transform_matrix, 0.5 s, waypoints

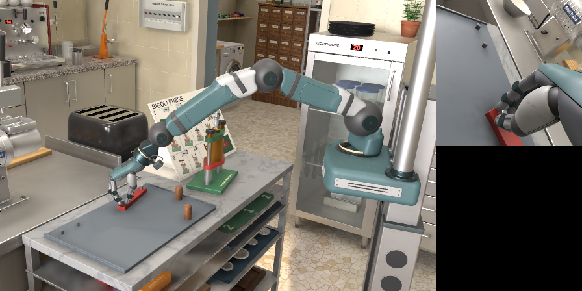R 725 317 40, 0 0 -100, 91 41 0, 2, tips 15 36 124, 24 54 125, 6 53 125. Base. Camera 110 1444 670, 26 -91 -33, -95 -29 6
matrix: -0.413 0.911 0.001 0.725 0.911 0.413 -0.001 0.317 -0.001 0.001 -1.000 0.040; gripper: 0.002; thumb: 0.015 0.036 0.124; index: 0.024 0.054 0.125; middle: 0.006 0.053 0.125
base: 0.000 0.000 0.000

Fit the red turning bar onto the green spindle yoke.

matrix: -0.421 0.907 0.001 0.706 0.907 0.421 -0.001 0.316 -0.001 0.001 -1.000 0.040; gripper: 0.000; thumb: 0.015 0.040 0.123; index: 0.024 0.053 0.124; middle: 0.006 0.051 0.124
